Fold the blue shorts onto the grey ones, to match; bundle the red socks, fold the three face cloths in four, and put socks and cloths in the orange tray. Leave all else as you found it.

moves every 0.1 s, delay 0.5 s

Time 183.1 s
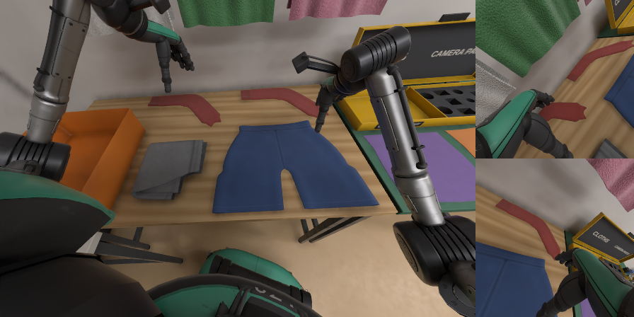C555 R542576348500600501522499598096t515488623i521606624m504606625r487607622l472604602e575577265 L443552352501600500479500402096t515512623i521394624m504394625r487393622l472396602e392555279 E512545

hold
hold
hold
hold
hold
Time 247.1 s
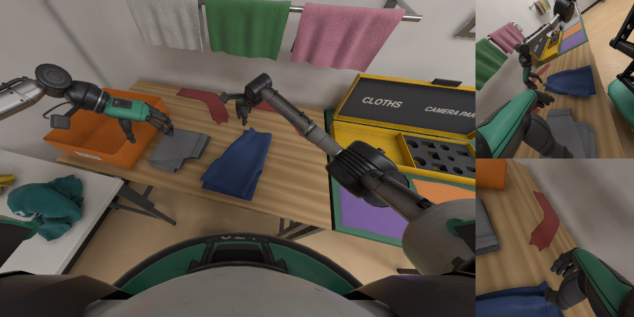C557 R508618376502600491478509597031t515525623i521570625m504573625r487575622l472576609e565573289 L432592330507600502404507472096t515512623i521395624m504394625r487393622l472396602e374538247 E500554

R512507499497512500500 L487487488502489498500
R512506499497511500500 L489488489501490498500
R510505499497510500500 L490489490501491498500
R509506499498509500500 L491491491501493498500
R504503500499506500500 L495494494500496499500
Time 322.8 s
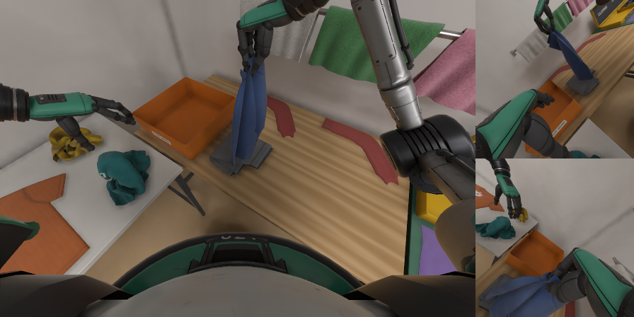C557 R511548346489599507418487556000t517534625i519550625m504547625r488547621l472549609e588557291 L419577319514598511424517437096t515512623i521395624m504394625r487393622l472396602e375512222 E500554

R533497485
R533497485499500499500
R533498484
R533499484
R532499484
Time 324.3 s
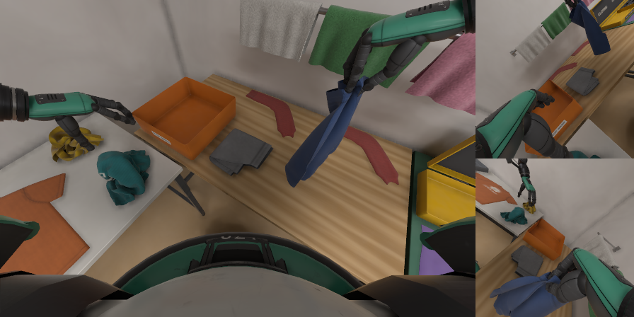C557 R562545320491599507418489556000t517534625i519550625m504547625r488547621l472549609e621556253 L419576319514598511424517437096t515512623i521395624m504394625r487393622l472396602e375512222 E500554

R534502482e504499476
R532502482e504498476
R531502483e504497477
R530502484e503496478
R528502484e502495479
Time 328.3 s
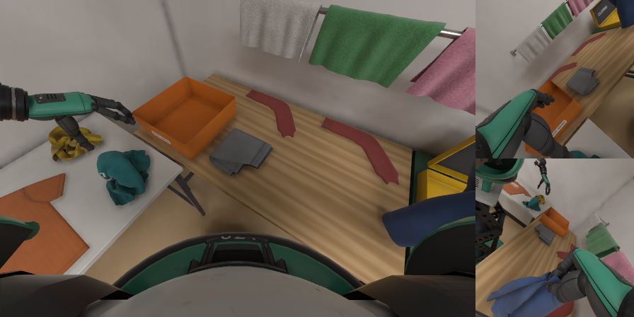C557 R631555281492600505417491556000t517534625i519550625m504547625r488547621l472549609e621554208 L419576319513598511424517437096t515512623i521395624m504394625r487393622l472396602e375512221 E500554

E494500
E473500
E442500
E413500
E398500
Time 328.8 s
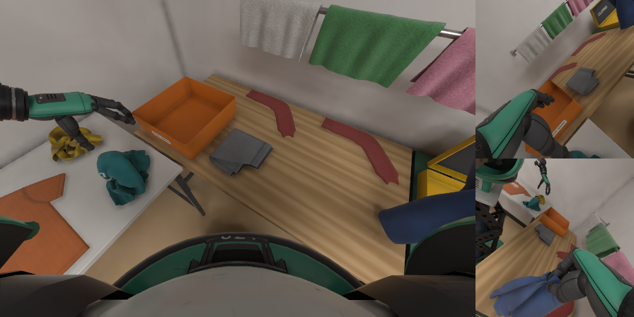C557 R631555281493600505417491556000t517534625i519550625m504547625r488547621l472549609e621554208 L419576319513598511424517437096t515512623i521395624m504394625r487393622l472396602e375512221 E500554

E403500
E429500
hold
hold
hold
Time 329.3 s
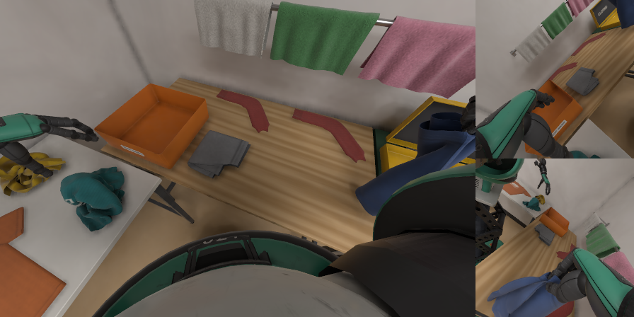C557 R610555317491600502405491529000t517534625i519550625m504547625r488547621l472549609e622554245 L397576291510598514447517417096t515512623i521395624m504394625r487393622l472396602e383512184 E483554

hold
hold
hold
hold
hold
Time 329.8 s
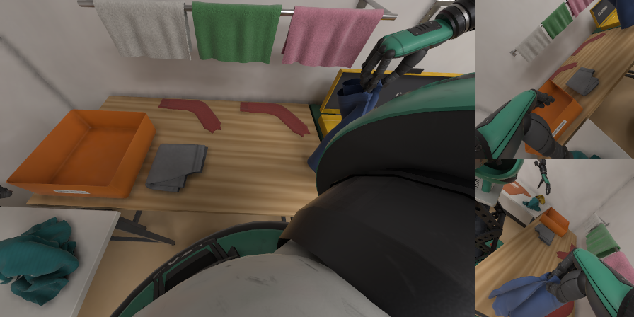C557 R585555341491600500400491504000t517534625i519550625m504547625r488547621l472549609e615554274 L385576263506598516468517407096t515512623i521395624m504394625r487393622l472396602e398512157 E469554

hold
hold
hold
hold
hold
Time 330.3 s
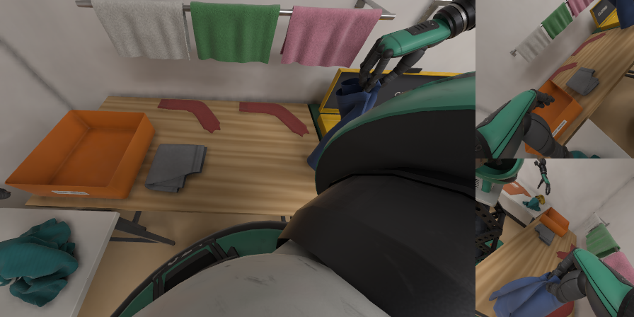C557 R585555341491600500400491504000t517534625i519550625m504547625r488547621l472549609e615554274 L385576263506598516469517407096t515512623i521395624m504394625r487393622l472396602e398512157 E469554

hold
hold
hold
hold
hold
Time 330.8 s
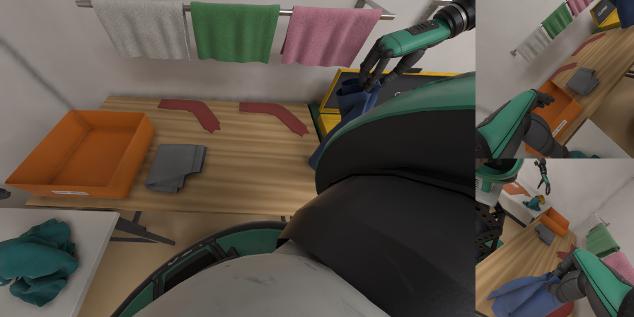C557 R585555341491600500400491504000t517534625i519550625m504547625r488547621l472549609e615554274 L385576263506598516469517407096t515512623i521395624m504394625r487393622l472396602e398512157 E469554

hold
hold
hold
hold
hold
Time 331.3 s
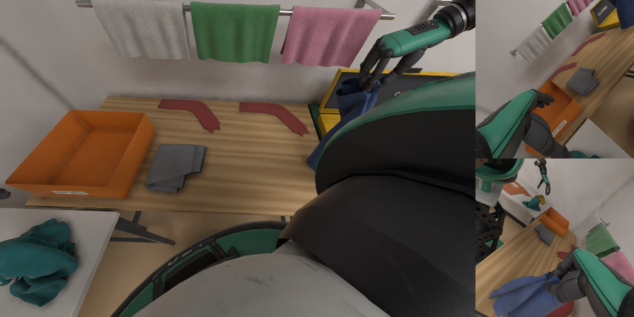C557 R585555341491600500400491504000t517534625i519550625m504547625r488547621l472549609e615554274 L385576263506598516469517407096t515512623i521395624m504394625r487393622l472396602e398512157 E469554

hold
R499502500
R499505500
R500507499
R500507499
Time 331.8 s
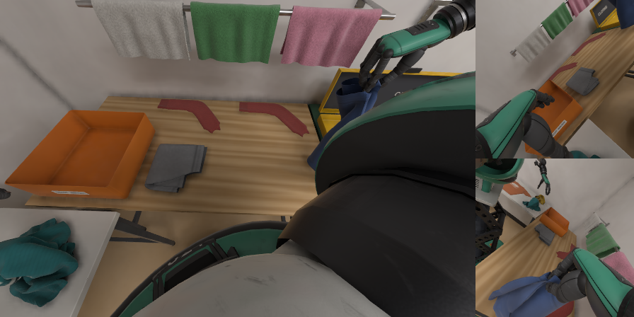C557 R585555341491600500400491504000t517534625i519550625m504547625r488547621l472549609e615554274 L385576263506598516469517407096t515512623i521395624m504394625r487393622l472396602e398512157 E469554

R499508499501500500500
R499508499
R498508499
R498508500
R497508500
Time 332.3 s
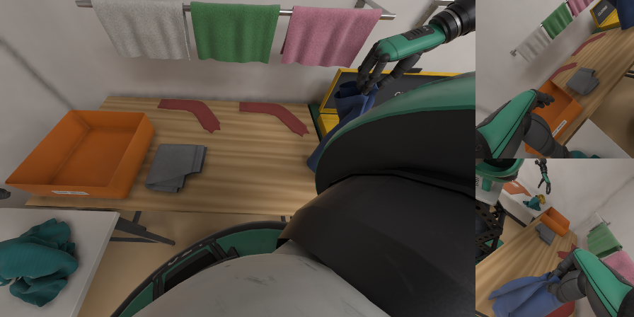C557 R585558341491600500400491504000t517534625i519550625m504547625r488547621l472549609e615555273 L385576263506598516469517407096t515512623i521395624m504394625r487393622l472396602e398512157 E469554

R495507500
R491507500
R486506500
R480506501e500500498
R475506501e500499499
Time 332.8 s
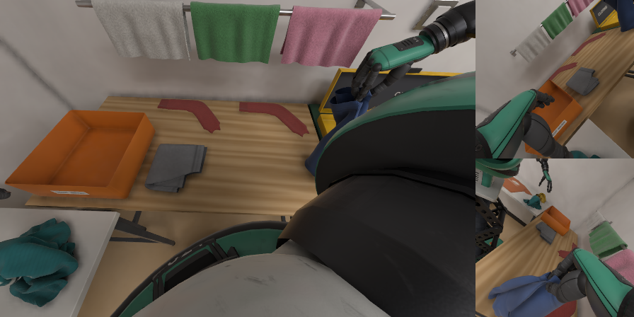C557 R584563341491600501400491504000t517534625i519550625m504547625r488547621l472549609e614557271 L385576263506598516469517407096t515512623i521395624m504394625r487393622l472396602e398512157 E469554

R471506501500500501500e500499501
R467506501
R464506501
R463506501500500501500
R464508501
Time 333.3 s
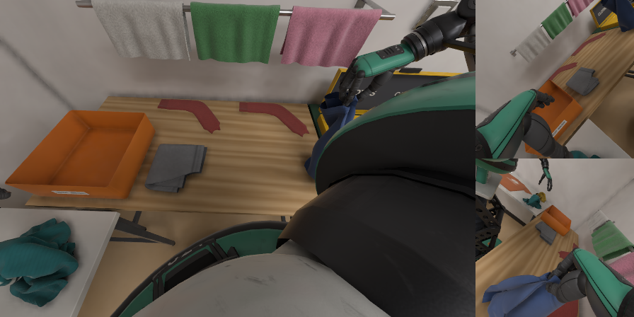C557 R575567341491600501400491504000t517534625i519550625m504547625r488547621l472549609e614558271 L385577263506598516469517407096t515512623i521395624m504394625r487393622l472396602e398512157 E469554

R465509501
R467509501
R469510501e501493508
R468511501
R468513501
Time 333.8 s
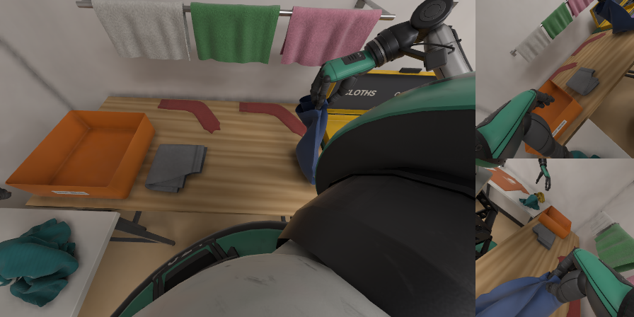C557 R557570342490600500401490504000t517534625i519550625m504547625r488547621l472549609e614557274 L385577263506598516469517407096t515512623i521395624m504394625r487393622l472396602e398512157 E469554

R468514502
R468514502
R468515501
R469516501
R470516501e497483519
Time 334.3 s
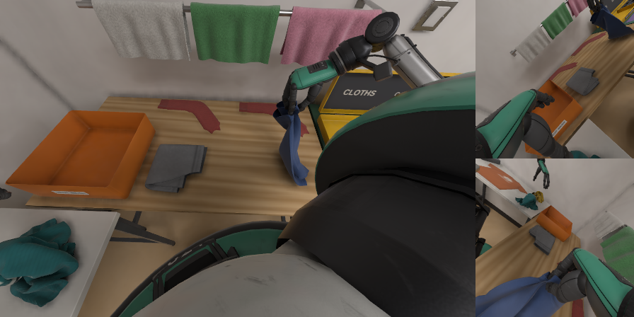C557 R539577343490600500401490504000t517534625i519550625m504547625r488547621l472549609e614554279 L385577263506598516469517407096t515512623i521395624m504394625r487393622l472396602e398512157 E469554

R472516502e497479520
R473517501
R474518501501501500500
R475519502
R476519502500500499500
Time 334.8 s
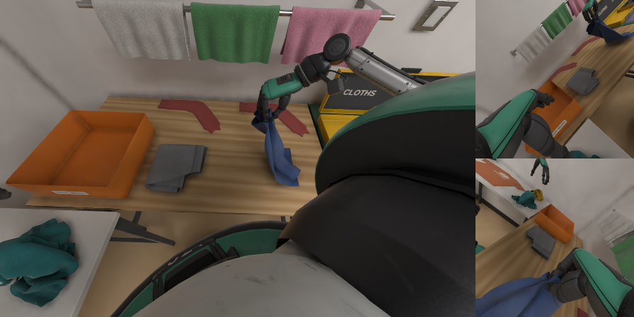C557 R522585343490600500401490504000t517534625i519550625m504547625r488547621l472549609e612547289 L385577263506598516469517407096t515512623i521395624m504394625r487393622l472396602e398512157 E469554

R477520502500500499500
R478520502501501499500
R479520502501501498500
R481519502
R483519501500500499500
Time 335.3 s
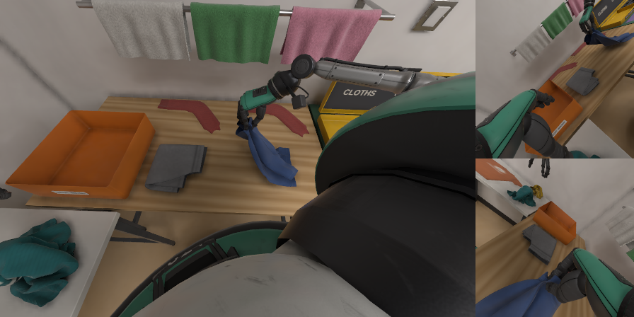C557 R509595344491600500400491504000t517534625i519550625m504547625r488547621l472549609e607532303 L385577263506598516469517407096t515512623i521395624m504394625r487393622l472396602e398512157 E469554

R485518501500500498500
R486517501500500498500
R487517501501500498500
R488517501501500498500e473492514
R489516501500500497500e472492513
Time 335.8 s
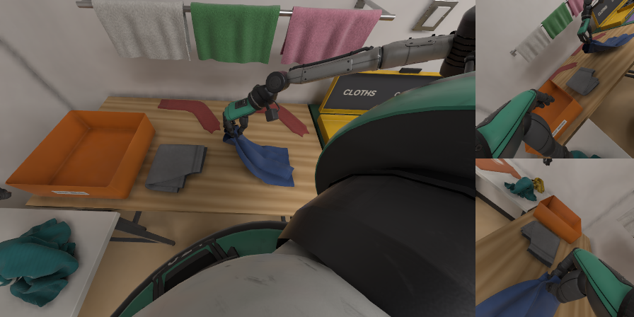C557 R498605345494600500400494504000t517534625i519549625m504547625r488547621l472549609e593519317 L385577263506598516469517407096t515512623i521395624m504394625r487393622l472396602e398512157 E469554

R490515501500500497500
R491515500500500497500
R492514501501500497500
R492514500500500497500
R493513501500500497500
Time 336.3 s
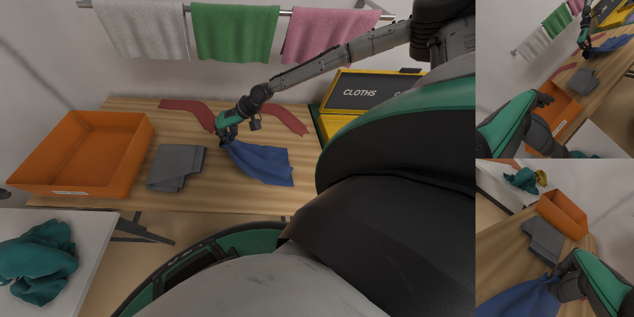C557 R491615345499600500400499504000t517534625i519549625m504547625r488547621l472549609e578515325 L385577263506598516469517407096t515512623i521395624m504394625r487393622l472396602e398512157 E469554

R494512500500500497500
R495511500501500497500
R496511500500500497500
hold
R499502500
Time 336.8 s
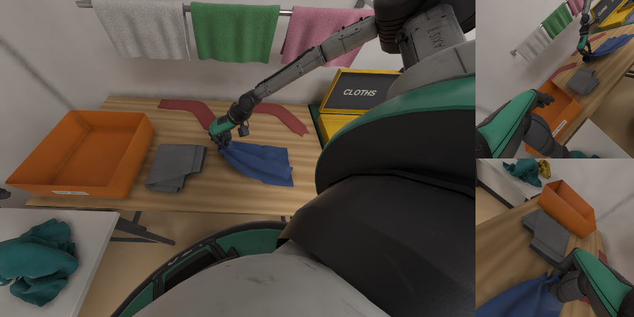C557 R487623345505600500400505504000t517534625i519549625m504547625r488547621l472549609e567516329 L385576263506598516469517407096t515512623i521395624m504394625r487393622l472396602e398512157 E469554

hold
hold
hold
hold
hold
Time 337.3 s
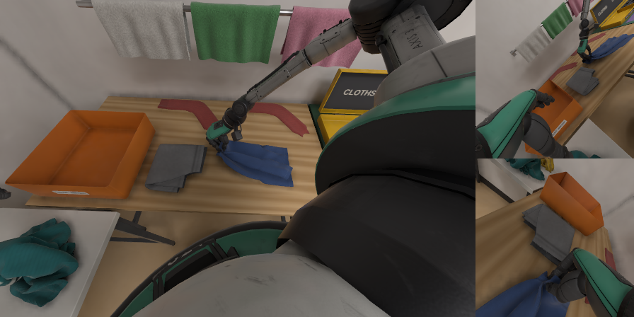C557 R485627345509600499400509504000t517534625i519549625m504547625r488547621l472549609e561516331 L385577263506598516469517407096t515512623i521395624m504394625r487393622l472396602e398512157 E469554

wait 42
R500504499500500501500e490497501
R499508499e486496502
R499509500501500501500e483498502
R499508500e485497501
R500506501501501501500e490497500
hold
R501499501500500500500
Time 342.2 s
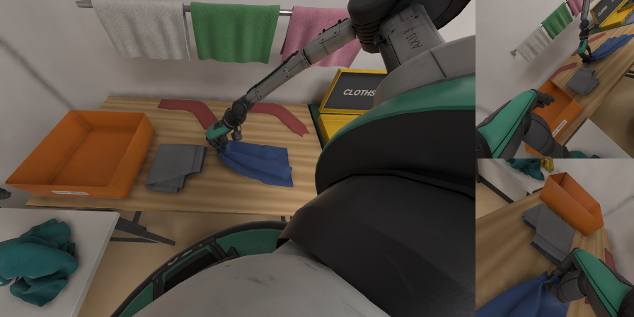C557 R485628345508600499400508504000t517534625i519549625m504547625r488547621l472549609e558515331 L385577263506598516469517407096t515512623i521395624m504394625r487393622l472396602e398512157 E469554

hold
R500500499
hold
hold
hold
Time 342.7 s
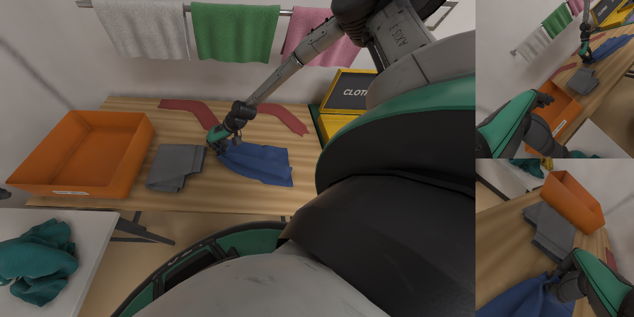C557 R485631345507600501400507505000t517534625i519549625m504547625r488547621l472549609e554514332 L385577263506598516469517407096t515512623i521395624m504394625r487393622l472396602e398512157 E469554

hold
R500500500t500518493i501491496m500499498r499505501l499504501
Rt499501498i502508501m499513500r499514502l497513502
Rt498486500i502522501m500523501r499524501l499525501
Rt498480500i500524500m500524500r500523500l501526499
Rt499480501i499518499m500517500r501515499
Rt500490500i500511499m500511499r501510499
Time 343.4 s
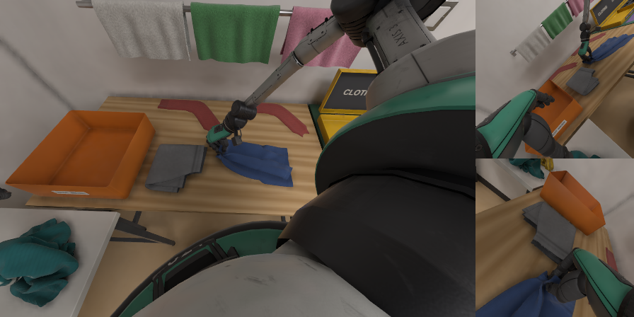C557 R485631345507600500400507505000t517534625i519549625m504547625r488547621l472549609e554514332 L385577263506598516469517407096t515512623i521395624m504394625r487393622l472396602e398512157 E469554

Rt500497500l501503499
Ri500503500m500503500
Rt500501500
hold
hold
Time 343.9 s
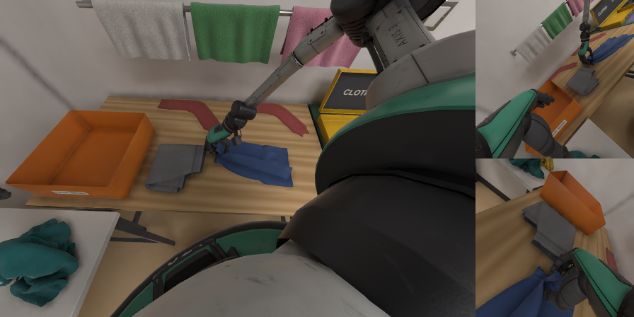C557 R485631345507600500400507505042t515516624i521574626m504574625r487574622l472578610e554514332 L385577263506598516469517407096t515512623i521395624m504394625r487393622l472396602e398512157 E469554

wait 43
R499493500
R498486500
R497481500500501501500
R498480500499502502500e509488496
R500478500499502502500e513487495
R502477500500503502500e513486494
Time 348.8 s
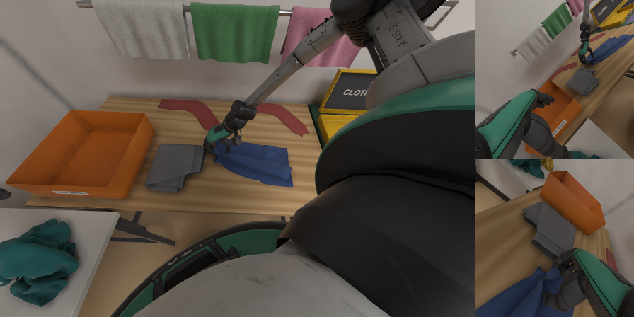C557 R485631345507600500400507505047t515516624i521578625m504578625r487578622l473580609e554514332 L385577263506598516469517407096t515512623i521395624m504394625r487393622l472396602e398512157 E469554

R504478500500503502500
R506481500500503502500
R506484500500503502500
R506487500500503502500
R504493500500502501500
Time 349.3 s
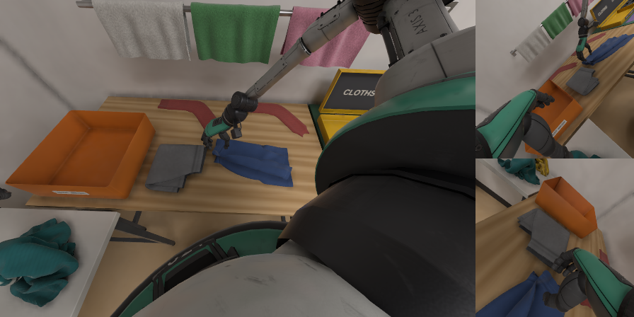C557 R484621345504600500400504507047t515516624i521578625m504578625r487578622l473580609e558506329 L385577263506598516469517407096t515512623i521395624m504394625r487393622l472396602e398512157 E469554

R501497500
R500500500500500500500
hold
hold
hold
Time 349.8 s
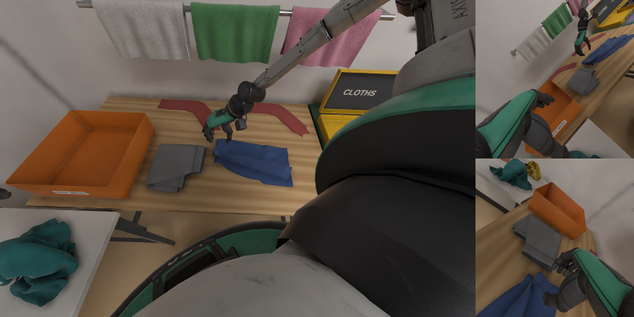C557 R487612345500600500401500513047t515516624i521578625m504578625r487578622l473580609e564501326 L385577263506598516469517407096t515512623i521395624m504394625r487393622l472396602e398512157 E469554

Re504502500
Re508504500
Re509505500
Re509506500
Re511508500
Re513511500
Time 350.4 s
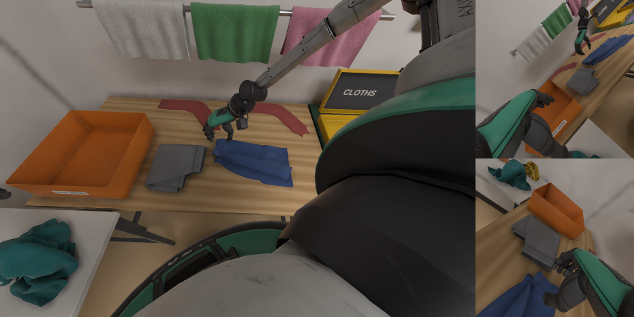C557 R487612345500600500401500513047t515516624i521578625m504578625r487578622l473580609e565502326 L385577263506598516469517407096t515512623i521395624m504394625r487393622l472396602e398512157 E469554

Re516516500
R500500499e518522500
Re520526499
Re522528497
Re517527497
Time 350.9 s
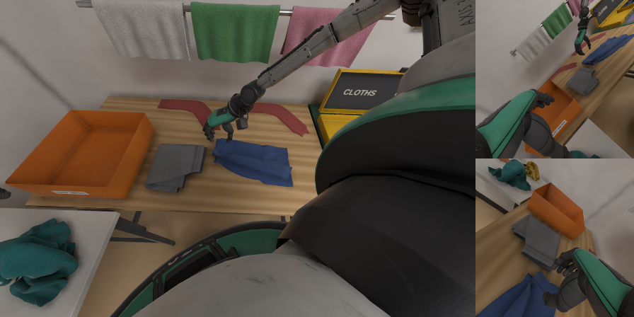C557 R487611345500600500401500513047t515516624i521578625m504578625r487578622l473580609e570506326 L385576263506598516469517407096t515512623i521395624m504394625r487393622l472396602e398512157 E469554

R501500500
hold
hold
hold
hold
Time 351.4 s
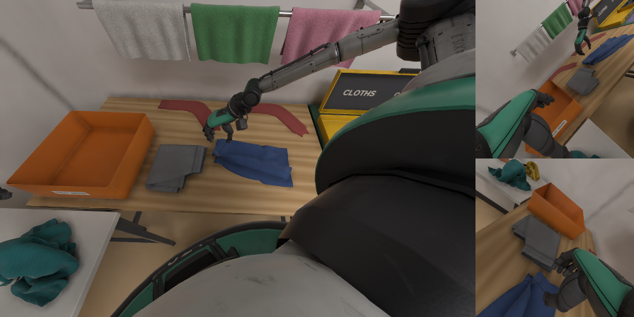C557 R487612345500600500401500513047t515516624i521578625m504578625r487578622l473580609e579519325 L385577263506598516469517407096t515512623i521395624m504394625r487393622l472396602e398512157 E469554

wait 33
B499499493
B496498481
B493496467
B490494454
B488493443
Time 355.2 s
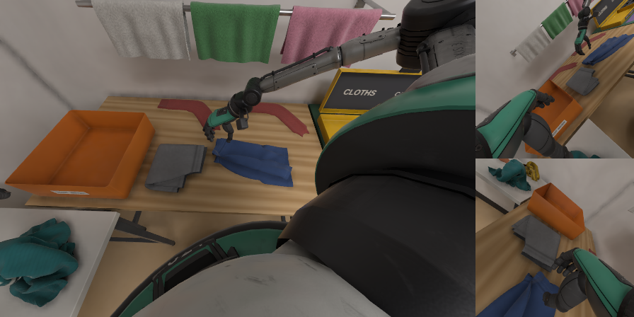C557 R487611345500600500401500513047t515516624i521578625m504578625r487578622l473580609e580520325 L385576263506598516469517407096t515512623i521395624m504394625r487393622l472396602e398512157 E469554

B486492434
B485491428
B484491424
B484491424
B485491427
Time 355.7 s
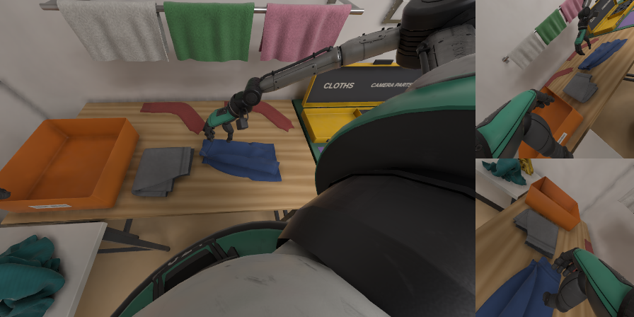C557 R487611345500600500401500513047t515516624i521578625m504578625r487578622l473580609e580520325 L385576263506598516469517407096t515512623i521395624m504394625r487393622l472396602e398512157 E469554

B486492432
B487493439
B489494449
B492495462
B495497476
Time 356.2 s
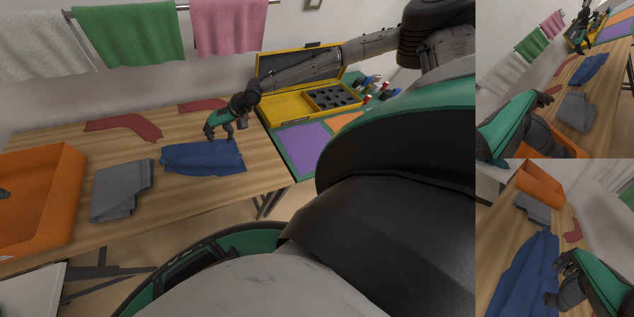C557 R487611345500600500401500513047t515516624i521578625m504578625r487578622l473580609e580520325 L385576263506598516469517407096t515512623i521395624m504394625r487393622l472396602e398512157 E469554

B498499489
hold
hold
hold
hold
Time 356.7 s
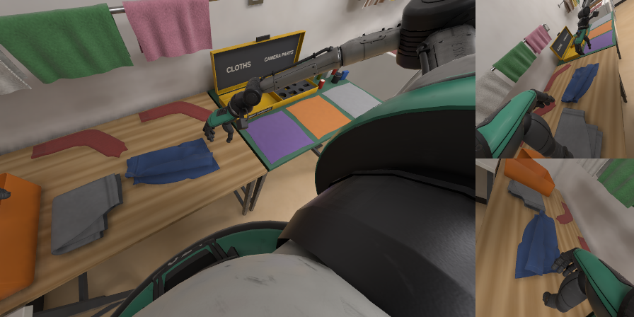C557 R487611345500600500401500513047t515516624i521578625m504578625r487578622l473580609e580520325 L385576263506599516469517407096t515512623i521395624m504394625r487393622l472396602e398512157 E469554

hold
hold
E505500
E526500
E558500
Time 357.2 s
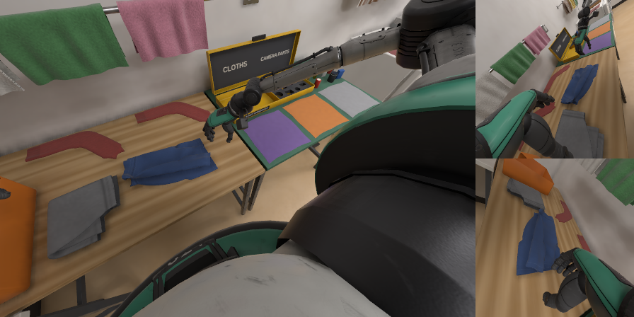C557 R487611345500600500401500513047t515516624i521578625m504578625r487578622l473580609e580520325 L385576263506598516469517407096t515512623i521395624m504394625r487393622l472396602e398512157 E469554

E588500
E603500
E597500
E571500
hold
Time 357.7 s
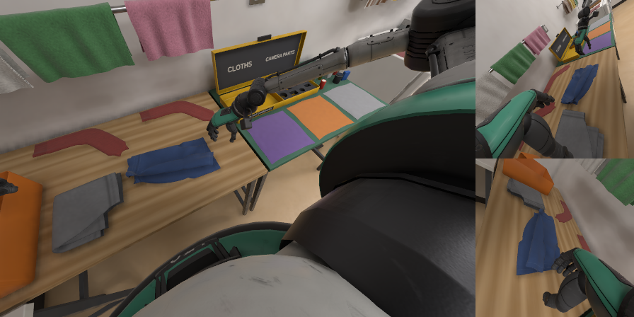C557 R497611346500600500402500522047t515516624i521578625m504578625r487578622l473580609e589520318 L388576273507598516460517410096t515512623i521395624m504394625r487393622l472396602e392512166 E474554

hold
hold
hold
hold
hold
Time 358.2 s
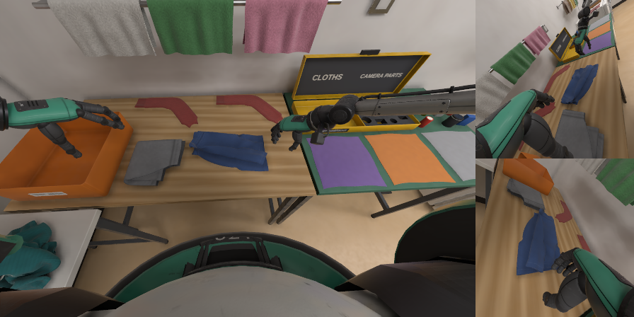C557 R547611336500600500421500561047t515516624i521578625m504578625r487578622l473580609e617520272 L418576317513598511426517435096t515512623i521395624m504394625r487393622l472396602e375512219 E499554

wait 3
R503499500500501500500
R510499500499503499500
R518499501498506498500
R525498500498509498500
R532497500497512498500e508498484
R537497498497514498500e509496480
R541497496496517498500e509498478
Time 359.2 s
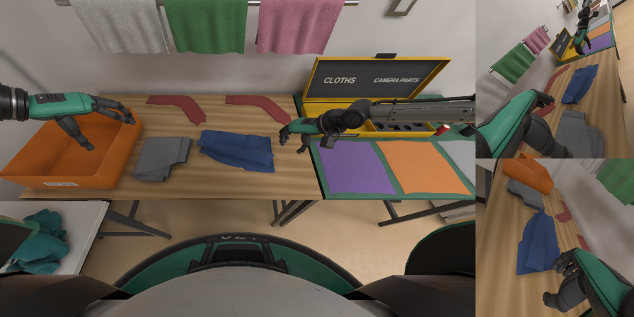C557 R550611335500600500423500564047t515516624i521578625m504578625r487578622l473580609e619519268 L419576319513598511424517437096t515512623i521395624m504394625r487393622l472396602e375512221 E500554

R543498493495519498500e511504473
R543499491494521499500e511509471
R541501488494523501500e510511468
R538504487494523502500e508515469
R533508487495521502500e508522471
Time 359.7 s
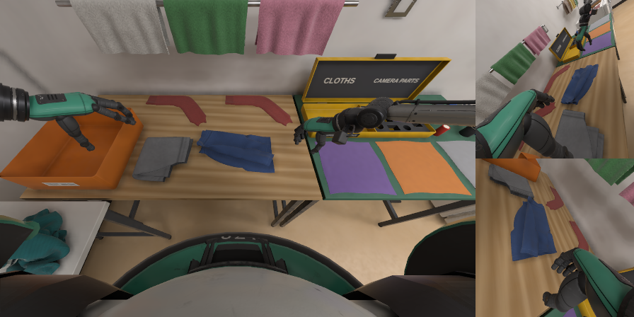C557 R566610335503600495438506578047t515516624i521578625m504578625r487578622l473580609e623519259 L419576319513598511424517437096t515512623i521395624m504394625r487393622l472396602e375512222 E500554

R527512487495519501500e504528474
R518515488495517502500e501530478
R507518490495516504500e499537483 Le500503499
R494519494495514505500e495542489
R480518499495511506500
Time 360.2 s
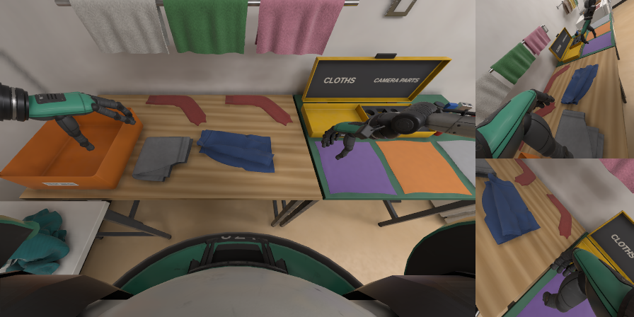C557 R587611329496599485472514595047t515516624i521578625m504578625r487578622l473580609e629527242 L419576319513598511424517437096t515512623i521395624m504394625r487393622l472396602e375512222 E500554

R470518503495508506500
R460516508496506506500e485544512
R452511512497504505500e483539519
R448505515498500503500e480535525
R447500517499496501500e477530530
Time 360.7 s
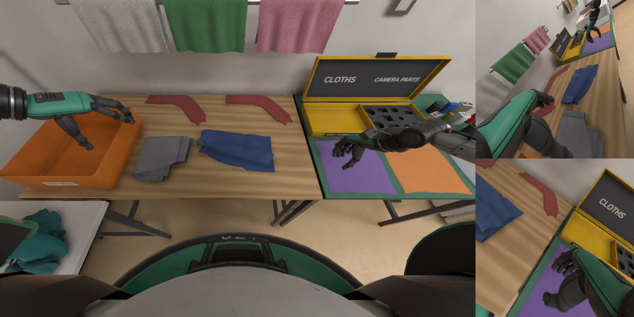C557 R591620324484596478500522598047t515516624i521578625m504578625r487578622l473580609e627546234 L419576319513598511424517437096t515512623i521395624m504394625r487393622l472396602e375512221 E500554

R448497518501493498500e476525533
R450494518503491496500e476519535
R453490518504489495500e476514535
R456487518504488494500e477508534
R460486516505489493500e477504533
